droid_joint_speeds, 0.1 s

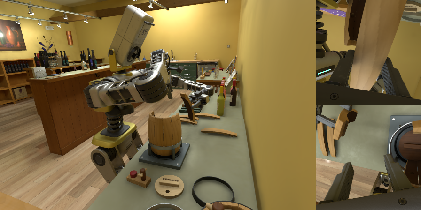R joints 101 17 -69 122 98 -84 -84, 280 62 326, 11 40 -91, 25 -90 -37, 50. L joints 60 64 -69 94 153 -86 -95, 355 181 221, -42 -88 -24, 90 -43 0, 44. Torso joints 423. Base. Camera 557 -791 554, -36 88 -31, 93 37 -5

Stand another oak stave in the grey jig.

[-0.05, -0.01, -0.08, 0.05, -0.67, 0.34, 1.66, 0.55, 0.00, 0.01, 0.00, 0.02, 0.00, 0.01, 0.01, 0.69, 0.000, 0.000, 0.000, 0.00]
